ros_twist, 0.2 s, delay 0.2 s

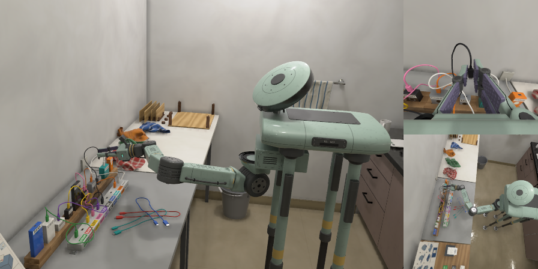R 955 -190 1019, 98 -2 -19, 0 -99 13, 11. Base. Camera 280 1556 1734, 10 -94 -31, -99 -12 4

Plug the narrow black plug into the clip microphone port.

twist: {linear: {x: 0.005, y: 0.003, z: -0.134}, angular: {x: 0.12, y: -0.03, z: -0.02}}
gripper: {position: 0.000}
cmd_vel: {linear: {x: 0.000, y: 0.000}, angular: {z: 0.00}}
